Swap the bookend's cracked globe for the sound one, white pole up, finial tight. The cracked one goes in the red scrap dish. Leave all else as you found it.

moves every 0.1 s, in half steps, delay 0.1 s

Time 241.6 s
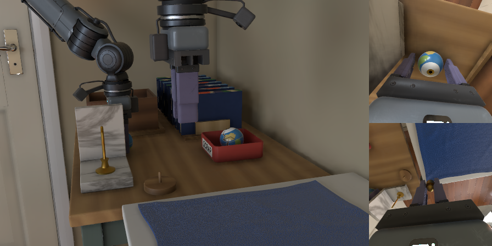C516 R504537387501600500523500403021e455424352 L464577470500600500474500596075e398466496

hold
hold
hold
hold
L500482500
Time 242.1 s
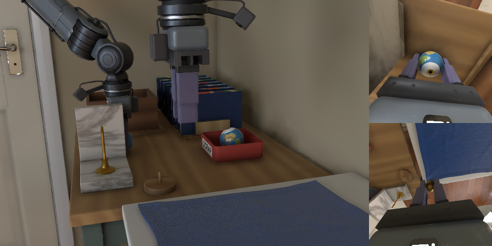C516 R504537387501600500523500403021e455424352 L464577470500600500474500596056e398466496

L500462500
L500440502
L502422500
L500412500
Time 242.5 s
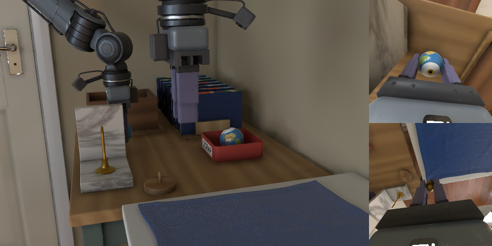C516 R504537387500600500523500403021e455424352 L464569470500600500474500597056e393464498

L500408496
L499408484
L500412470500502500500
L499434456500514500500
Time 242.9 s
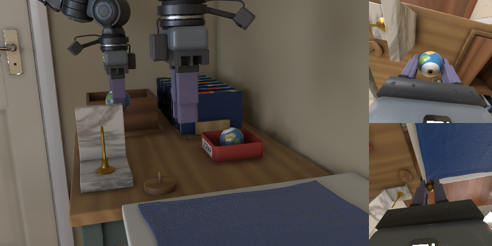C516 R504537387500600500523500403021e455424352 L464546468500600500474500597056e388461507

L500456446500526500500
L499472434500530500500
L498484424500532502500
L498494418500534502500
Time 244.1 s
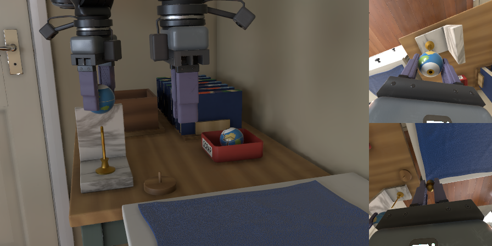C516 R504537387501600500523500403021e455424352 L463543429500600500528500596056e414469502

hold
L500500500
hold
hold
L500506500
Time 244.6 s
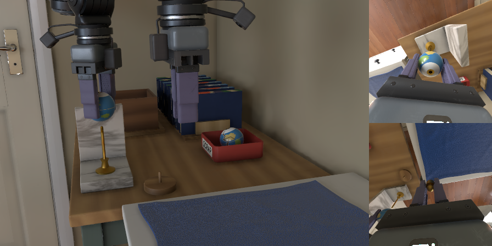C516 R504537387501600500523500403021e455424352 L463545429500600500528500596056e414469501

L500510500
L500512498
L500510498
L500510500
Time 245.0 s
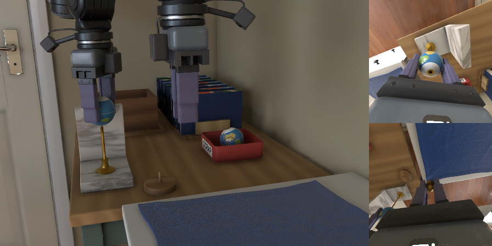C516 R504537387501600500523500403021e455424352 L463547428500600500528500596056e414469501

L502510502
hold
L500500500
hold
hold
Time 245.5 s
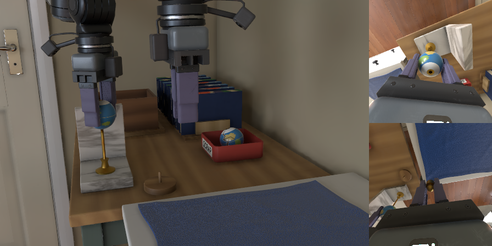C516 R504537387501600500523500403021e455424352 L463549429500600500528500596056e414469500

L500514500
L500530500
L500540500
L500542500
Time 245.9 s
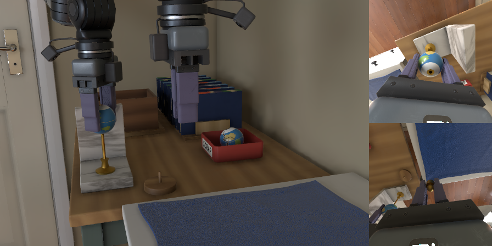C516 R504537387501600500523500403021e455424352 L463552429500600500528500596056e414469499

L500542498
L500540500
L500530500
L500518500
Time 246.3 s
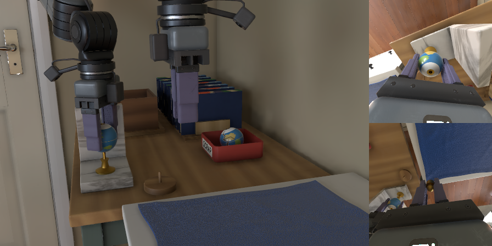C516 R504537387501600500523500403021e455424352 L463563429500600500528500596056e415469495

L500510500
L500506500500500500516
hold
hold
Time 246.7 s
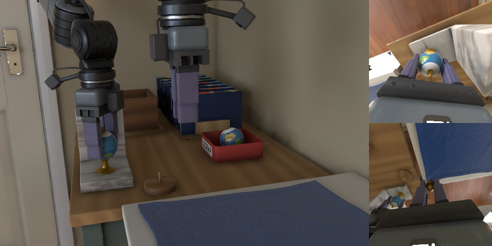C516 R504537387501600500523500403021e455424352 L463565429500600500528500596056e415469494

hold
hold
hold
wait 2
L500482500500500500503
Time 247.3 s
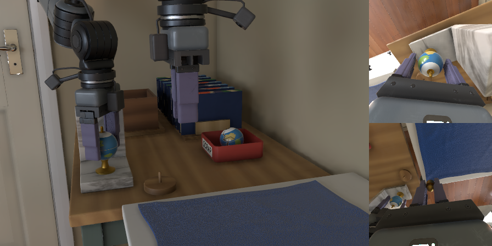C516 R504537387501600500523500403021e455424352 L463565429500600500528500596072e415469494

L500458500500500500504
L502436502
L502422504
L501414516
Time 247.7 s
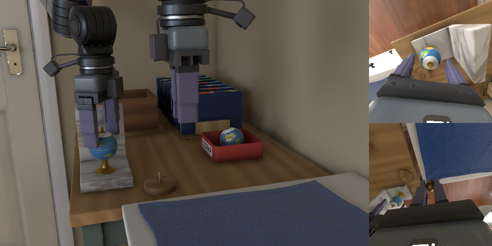C516 R504537387501600500523500403021e455424352 L463554429500600500528500596076e413469499

R498500502 L503418536
R487500513500496502500 L507446567
R474500528500490502500 L511476589
R456502547500482500500 L510492601
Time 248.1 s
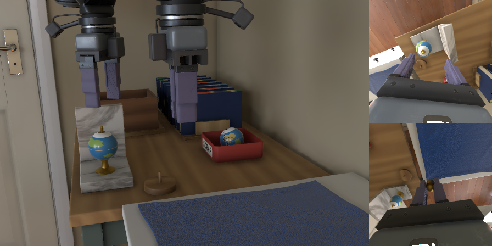C516 R503537388500600500524500403021e455424352 L464540437500600500528500596076e410467507

R441502558500478500500 L510498601
R435502565500476500500 L513498599
R433502569500474500500 L515498599
R431504569502474500500 L514498601
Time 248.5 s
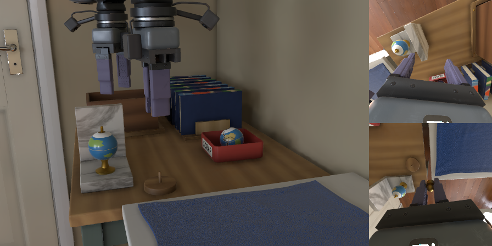C516 R489538402500600500542499409021e455426353 L467538462500600500528500596076e392462510

R431504569502474500500 L512498601
R433502569500472500500 L513498597
R435502569500474500500 L511500591
R437506563500476502500 L509500573
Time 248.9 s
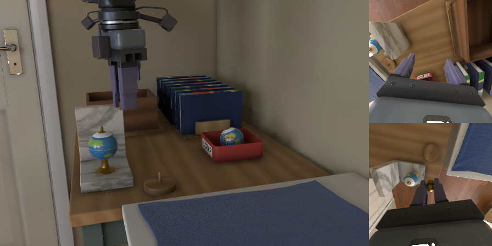C516 R474538418500600500560500420021e455429359 L469538484500600500528501596076e383460498

R444512554500476502500 L506498549
R463524537500484500500 L504498524
R478536520 L501500508
R491536509500498500500
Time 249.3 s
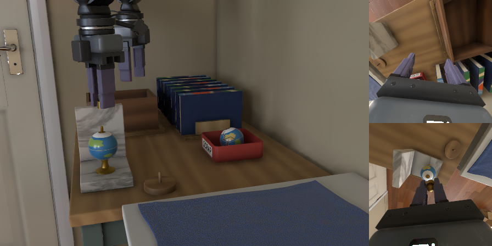C516 R463543428500600500571500429021e453433367 L471538493500600500528500596076e383460493

R498526502
R502512500
R500504500
hold
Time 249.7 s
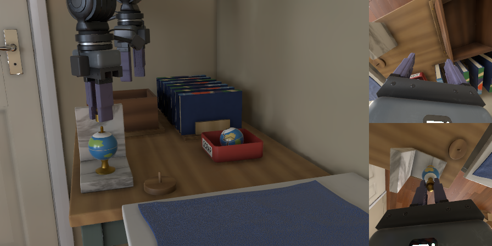C516 R463548429500600500571500430021e452435369 L471538493500600500528500596076e383460494

hold
R500504498
R500510498
R500512500
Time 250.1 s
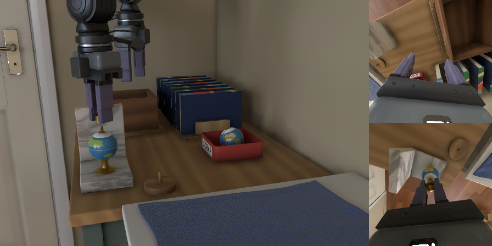C516 R463549428500600500571500430021e452435369 L471538493500600500528500596076e383460494

R500510502
R500510500
R500510498
hold
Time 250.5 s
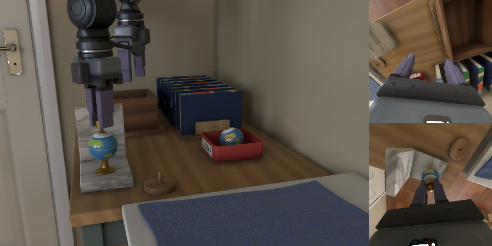C516 R463551428500600500571500430021e451437370 L471538493500600500528500596076e383460494

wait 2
R500502500
R500506500
R500506500
R500504500500508500500
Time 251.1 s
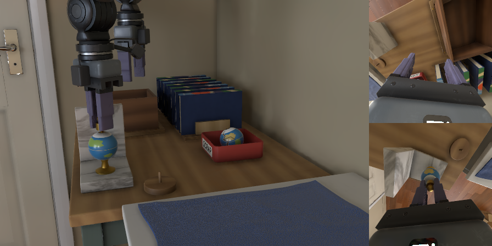C516 R463552428500600500571500430021e451437370 L471538493500600500528500596076e383460494

R500502500500546500500
R500502500500588500500
R500502500500606500500
R500502500500608500500
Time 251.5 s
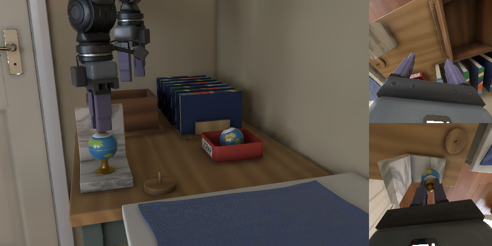C516 R463552428500600500533500406021e445443367 L470538493500600500528500596076e383460494

R500502500500608500500
R500502500500610500500
R500502500500610500500
R500502500500608500500
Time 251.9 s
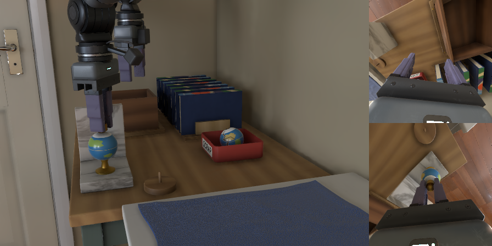C516 R463552428500600500452500412021e436451365 L471538493500600500528500596076e383460494

R500502502500608500500
R500502502500610500500
R500502502500610500500
R500502502500608500500
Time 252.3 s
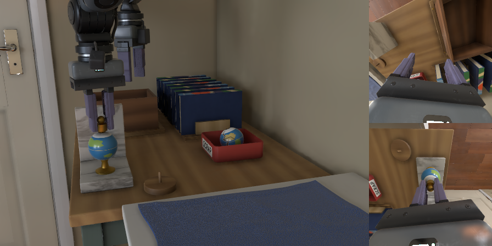C516 R463552428500600500406500466021e428456365 L471538493500600500528500596076e383460494

R500502502500608500500
R500502502500608500500
R502502502502608500500
R502502502502610500500e449520516
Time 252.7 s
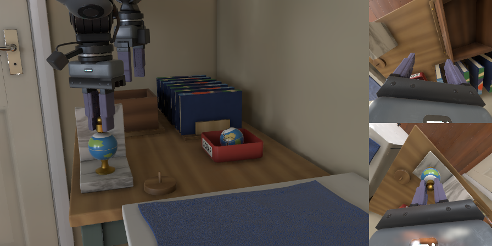C516 R463552428500600500411500547021e416463367 L470538493500600500528500596076e383460494

R502502502500610500500
R502502502500608500500 L502500500
R502502500500608500500
R502502500500610500500
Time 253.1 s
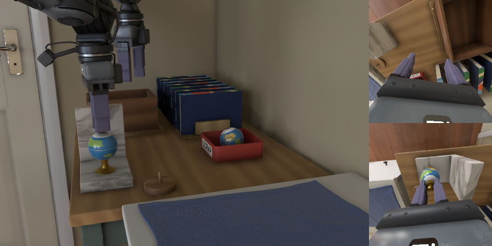C516 R463552428500600500485500599021e402467372 L470538493500600500528500596076e383460494

R502502500500610500500
R502502500500608500500
R502502500500608500500
R502502500500610500500e476504522
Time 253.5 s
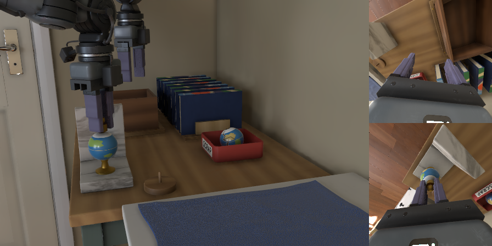C516 R463552428500600500563500578021e394469378 L471538493500600500528500596076e383460494

R502502500500610500500
R500502500500608500500
R500502500500608500500
R500502500500610500500
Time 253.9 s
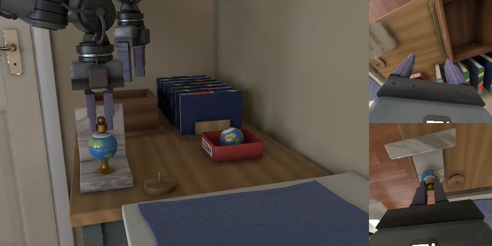C516 R463553429500600500600500505021e389469384 L471538493500600500528500596076e383460494

R500502500500610500500
R500502500500608500500e493492538
R500502500500608500500
R500502500500602500510e498494528
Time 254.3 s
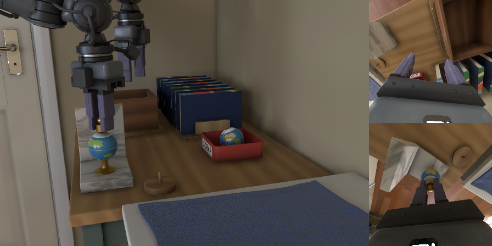C516 R463553429500600500578500437021e388468390 L471538493500600500528500596076e383460494

R500502500500562500500
R500502500500520500500
hold
hold
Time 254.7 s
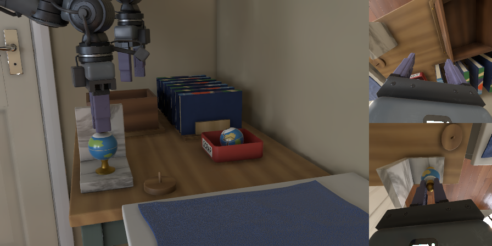C516 R463553428500600500539500408021e388467394 L471538493500600500528500596076e383460494

hold
R502500502500492500500
R502498500500454500500
R500498500500414500500e503508456
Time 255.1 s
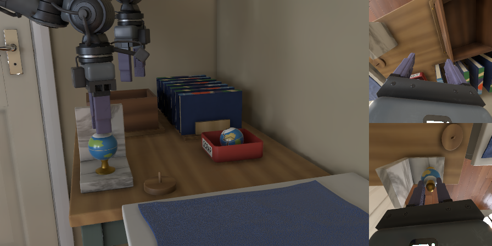C516 R463553429500600500542500409031e388467394 L471538493500600500528500596076e383460494

R500498498500396500500
R500500498500392500500
R500500502502392500500
R500500500502392500500
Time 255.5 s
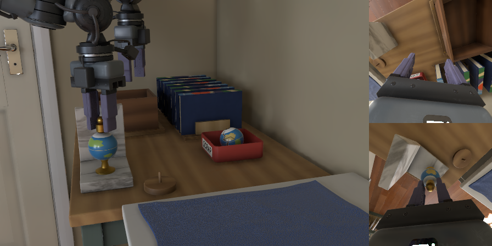C516 R463553428500600499592500461031e389469385 L471538493500600500528500596076e383460494

R500500498500394500500
R500500500500394500500
R500500500502394502500e526498472
R500500500502394502500
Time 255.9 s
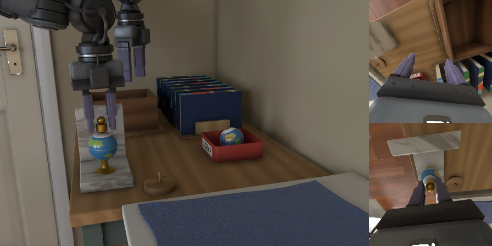C516 R463553429501600499590500543031e393469379 L471538493500600500528500596076e383460494

R502500498500394500500
R500500502500394500500
R500500500500394502500
R500500500502394502500
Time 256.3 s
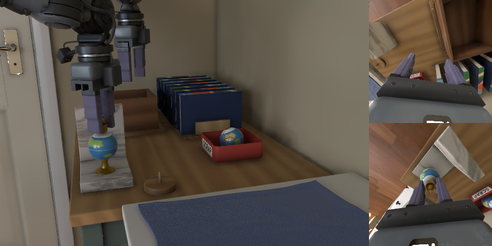C516 R463553429501600499519500598031e402467372 L471538493500600500528500596076e383460494

R500500500502394502500e554484480
R500500500500394500500
R502500500500394500500
R500500500500394502500
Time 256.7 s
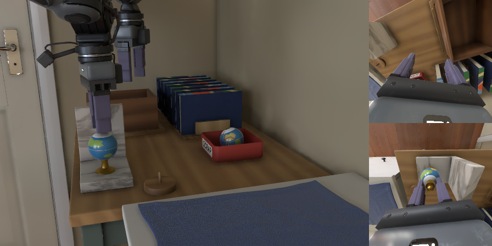C516 R463553428501600500449500586031e411465368 L471538493500600500528500596076e383460494

R502500500500394500500
R502500502500394500500
R500500500500394502500
R500498500500394502500
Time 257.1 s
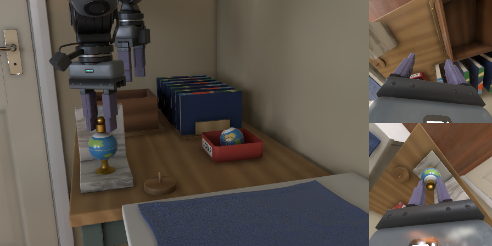C516 R463553429501600500402501520031e424459365 L471538493500600500528500596076e383460494

R500498500500394500500
R500500500500392500500
R500500500500392500500
R500500500500394500500e548462508
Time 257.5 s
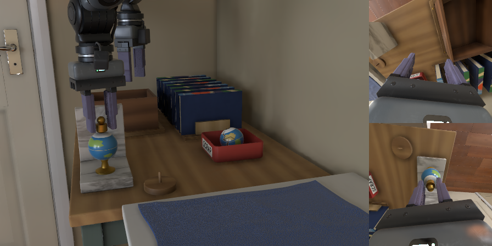C516 R463553428500600500426500433031e437450365 L471538493500600500528500596076e383460494

R500500500500394500500
R502498502500394500500
R500500500500394502500
R500500500500392502500
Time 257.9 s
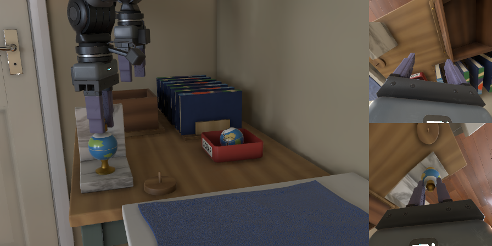C516 R463553429500600500499500400031e446442368 L471538493500600500528500596076e383460494

R500500500500392500500
R500498500500402500500
R498498500500440500500e512486507
R500500500500480500500
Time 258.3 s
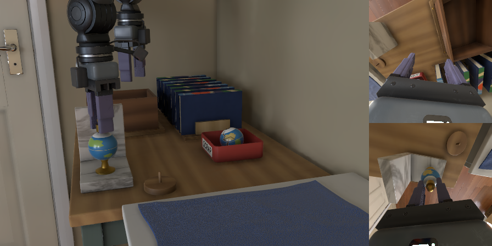C516 R463552428500600500568500427031e452436372 L471538493500600500528500596076e383460494

hold
R500500502500500500469
hold
hold
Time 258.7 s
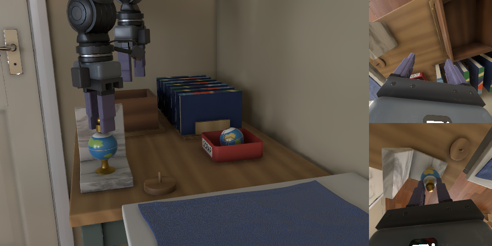C516 R463553428500600500571500430031e451436372 L471538493500600500528500596076e383460494

hold
hold
hold
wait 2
R500500500502546500500
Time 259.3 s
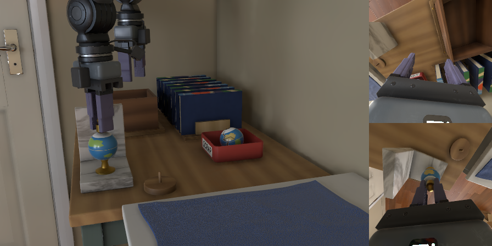C516 R463553428500600500571500430021e451436372 L471538493500600500528500596076e383460494

R500500500502594500500
R500500500500608500500
R500500500500606500500
R500500500500606500500
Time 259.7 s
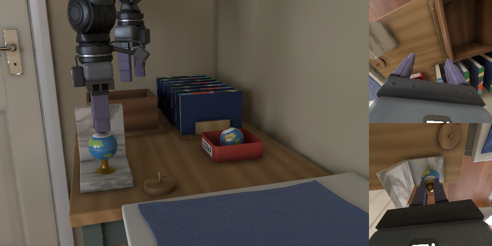C516 R463553428500600500522500403021e446442368 L471538493500600500528500596076e383460494

R500500500502608500500
R500500502502608500500
R500500502500606500500
R500500502500608500500
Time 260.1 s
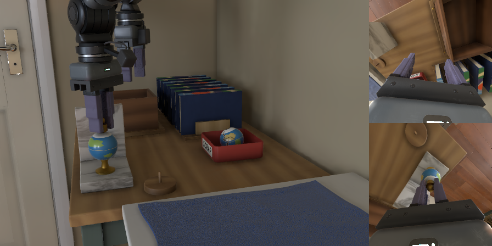C516 R463553428500600500435500424021e435452365 L471538493500600500528500596076e383460494

R500500502502608500500
R500500502500606500500
R500500502500606500500
R500500502502608500500e454526505
